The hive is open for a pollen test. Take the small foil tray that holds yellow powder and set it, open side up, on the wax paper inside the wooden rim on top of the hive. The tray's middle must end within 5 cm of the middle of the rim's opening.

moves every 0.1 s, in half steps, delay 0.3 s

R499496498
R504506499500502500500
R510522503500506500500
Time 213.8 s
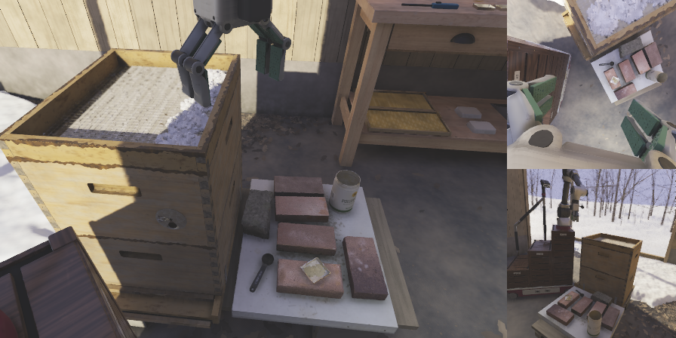C541 R498544353500600501577499564112

R520546507500512500500
R531570514500518500500
R539586517500524500500
R541592518500530500500
R541594518502534499500
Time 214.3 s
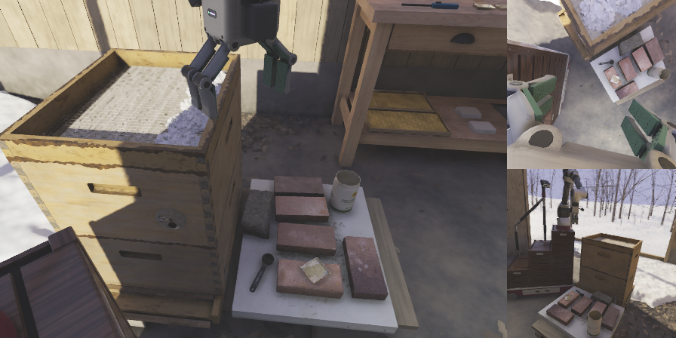C541 R501552355500600500581500558112

R541594518501536497500
R539590517501536497500
R537586518501536497500
R539582517502538499500
R536580516502538499500
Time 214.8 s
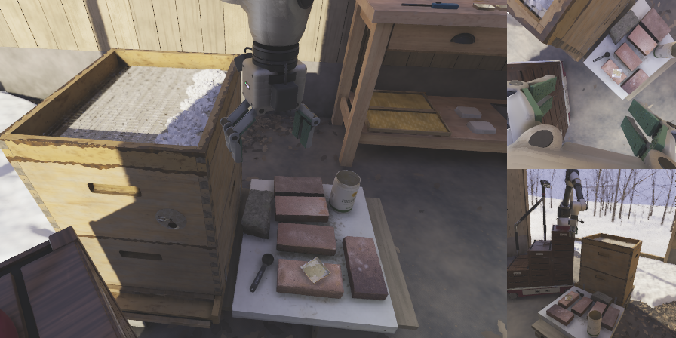C541 R512577361499600499595501532112

R536580514501538497500
R534578517501538497500
R534576517501538497500
R534574517501538497500
R534576515502538499500
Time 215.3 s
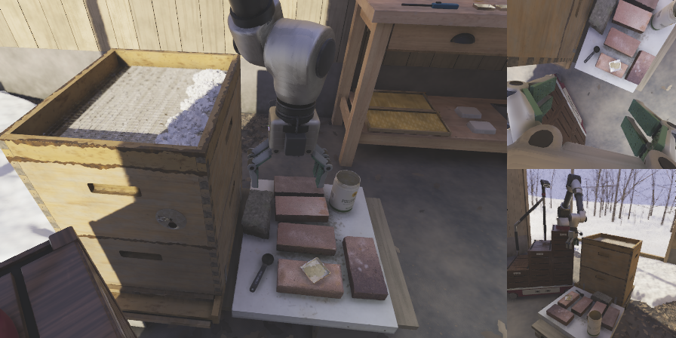C541 R522600366499600499600501498112

R534576515502538499500
R534576517501536497500
R534578517501536497500
R536582516503538497500
R536584516503538497500
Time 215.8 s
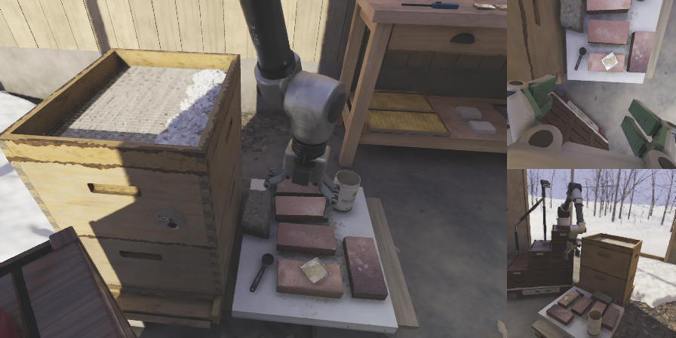C541 R531622370499600499593500464112

R537586518503538497500
R538590520505536496500
R540594519505536496500
R539598517505534496500
R536600516503530497500
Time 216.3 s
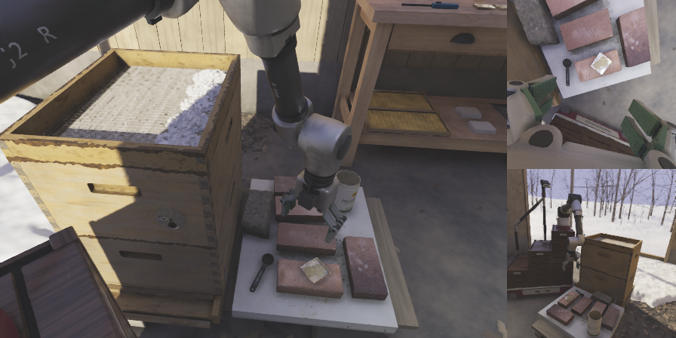C541 R541645375501600500575500434112

R532600516503526497500
R527598513503520497500
R523596510503512497500
R516580507
R508558503
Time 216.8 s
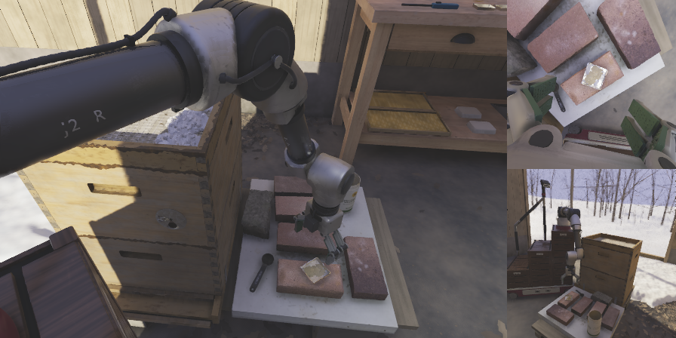C541 R550673380502600501554500416112

R503530503
hold
hold
R499496498
hold
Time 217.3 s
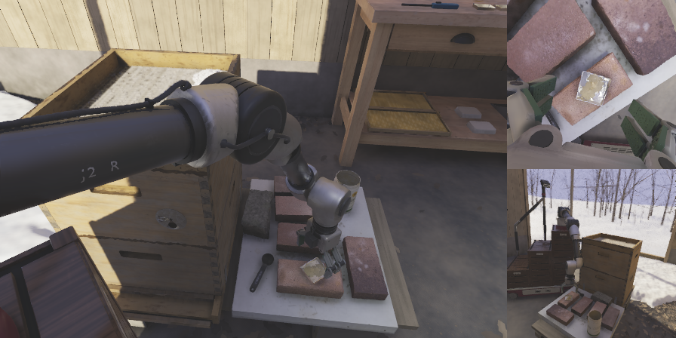C541 R553690382503600502551500414112

hold
R499494498
hold
R501494497
hold
hold
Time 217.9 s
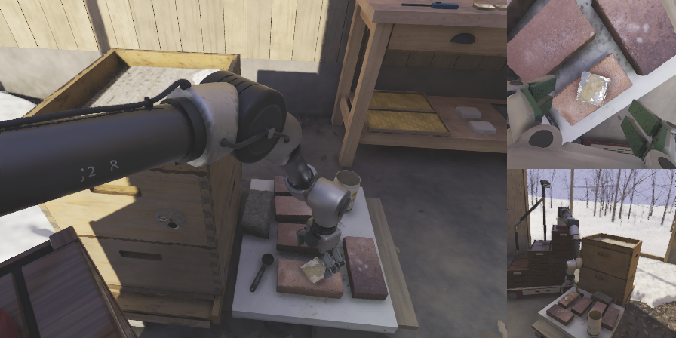C541 R553689382504600502551500414112

R501508497500500500492
R503520497500502500483
R505538496
R507546497502502499475
R503544497
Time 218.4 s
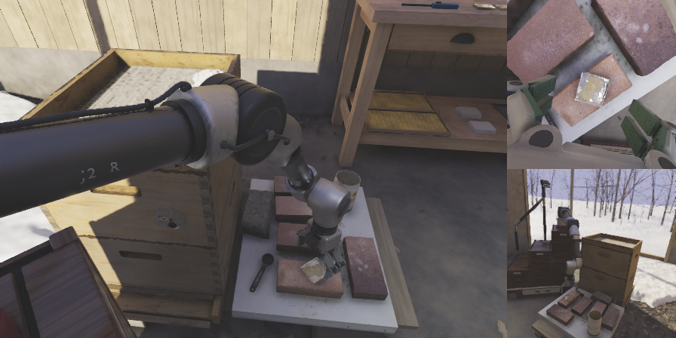C541 R553691381504600502551500414112

R501532497500502500479
R502520499
R500514500
R499506498
hold
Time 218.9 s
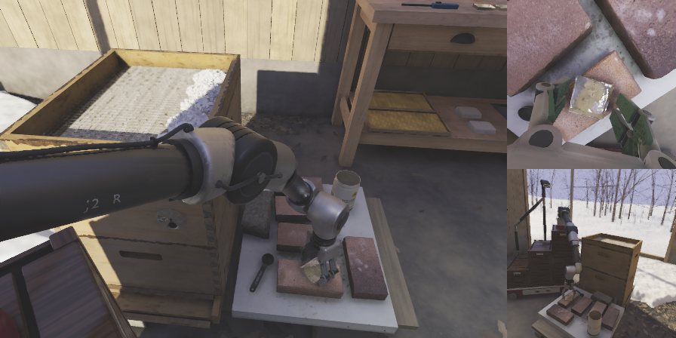C541 R554702381503600502549500413077

hold
R500496500502500499489
hold
R499496498
hold
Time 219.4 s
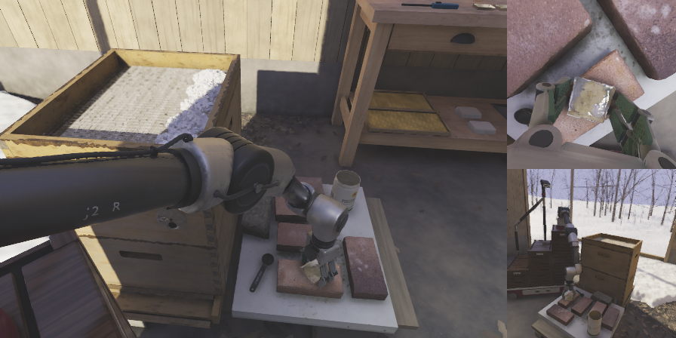C541 R554704381503600502549500413077

hold
hold
R499496498500500500496
hold
R499496498500500500497
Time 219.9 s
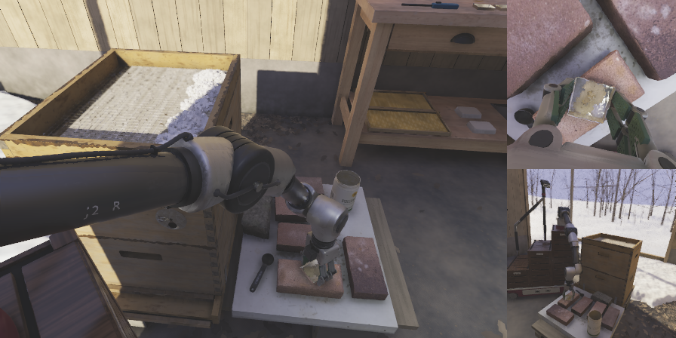C541 R554704381504600502549500413066

hold
R499496498500500500496
hold
hold
R500486500
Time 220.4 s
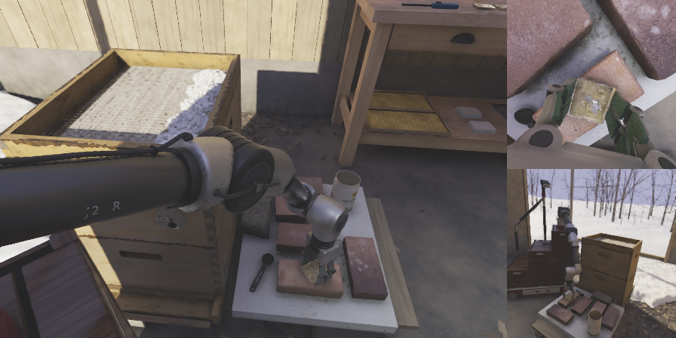C541 R554703381504600502549500413060

R500474500
R500458500
R499448498
R499452498
R499466498
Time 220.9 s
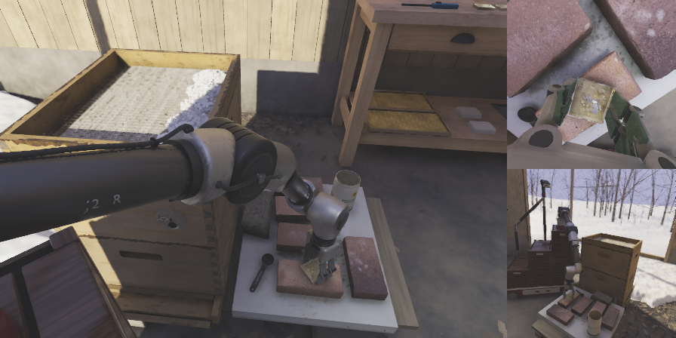C541 R554700381504600502549500413060

R499482498
hold
hold
hold
hold
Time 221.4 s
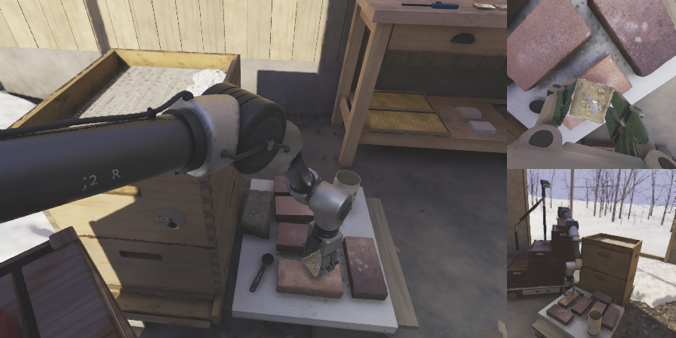C541 R554692381504600502549500413060

R499482498
R498464501
R497438503
R493418503
R488398507
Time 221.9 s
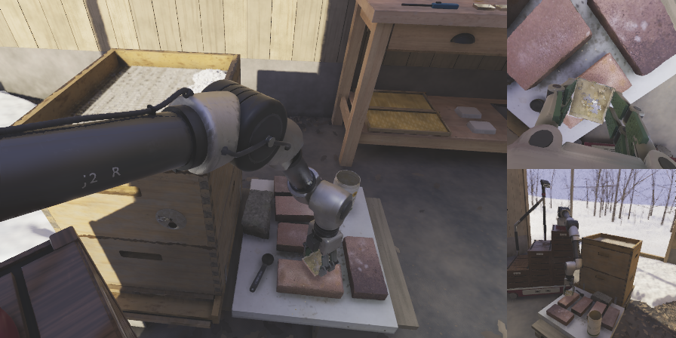C541 R554690381504600502549500413060

R481390512
R477386518
R473386519
R471386520
R469388521
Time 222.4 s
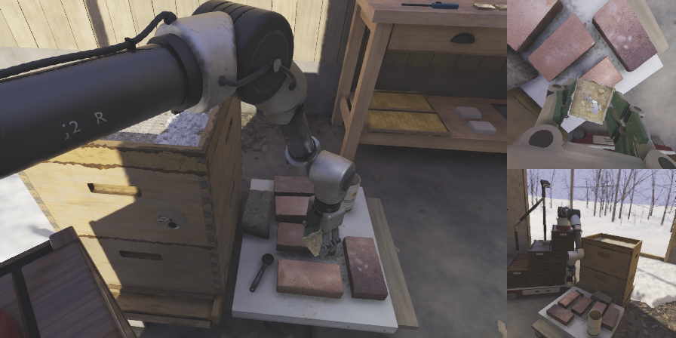C541 R551667383504600503549500413060

R466390522
R464392523
R460392524
R459392527
R457394527
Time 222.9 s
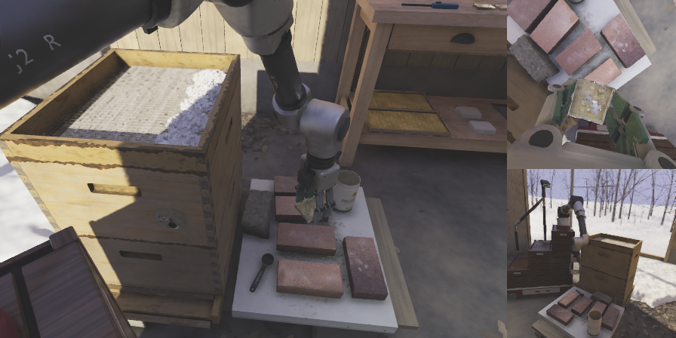C541 R543638389504600503549500413060

R455396528
R451396528
R447398529
R443400531
R441404531
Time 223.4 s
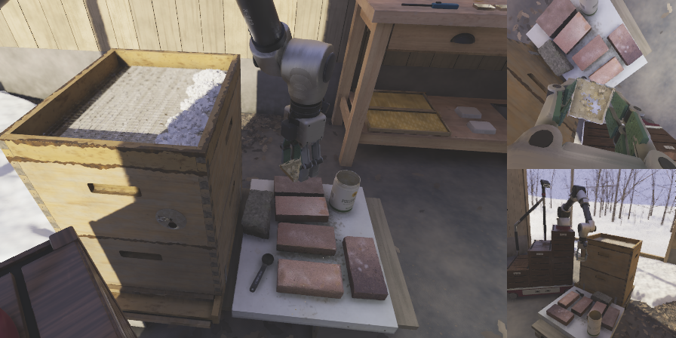C541 R531611396504600503549500413060

R438406533
R433410532
R427416533
R421422533
R413430536
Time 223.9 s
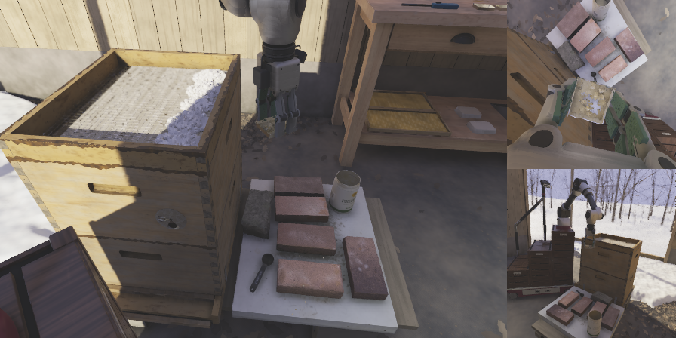C541 R516586405504600503549500413060

R409438536
R405450537
R400460537500498500500
R394474537
R392484536
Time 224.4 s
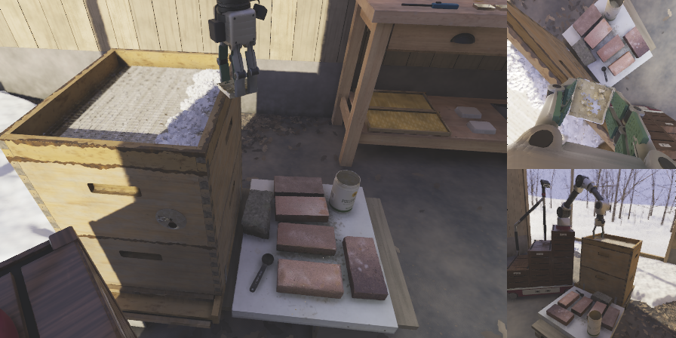C541 R493568414504600502549500413060

R393500533
R395512532
R396524532
R398534531
R405550526
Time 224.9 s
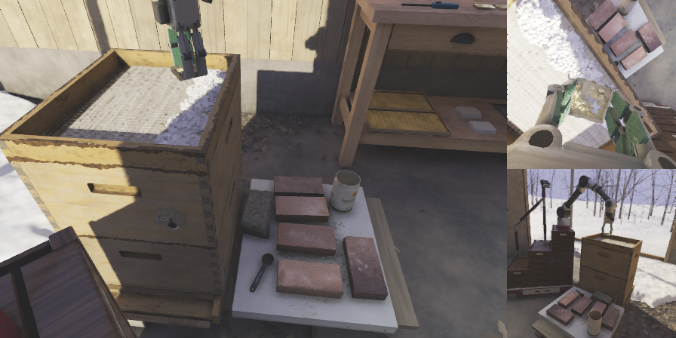C541 R465565424504600502550500413060

R417558524
R440560517
R461556509
R482542503
R492526501
